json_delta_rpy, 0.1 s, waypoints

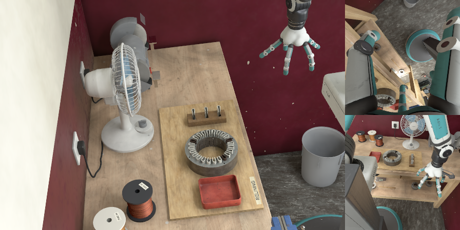R 144 -432 189, 0 0 -100, -2 100 0, 153, tips 0 -84 147, 113 -37 129, 50 68 147, -50 68 147, -113 -37 129. Camera 707 1025 1288, -4 -75 -66, -99 13 -9

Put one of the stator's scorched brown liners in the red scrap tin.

{"arm": {"position": {"x": 41.0, "y": 40.7, "z": 0.5}, "rotation": {"roll": -0.1, "pitch": 0.0, "yaw": -1.1}, "grip": 0.82, "thumb": {"thumb_x": 0.0, "thumb_y": 11.4, "thumb_z": 0.0}, "index": {"index_x": 0.0, "index_y": -0.1, "index_z": 0.2}, "middle": {"middle_x": -8.0, "middle_y": -11.2, "middle_z": 0.0}, "ring": {"ring_x": 8.0, "ring_y": -11.2, "ring_z": 0.0}, "little": {"little_x": 0.0, "little_y": -0.1, "little_z": 0.2}}}
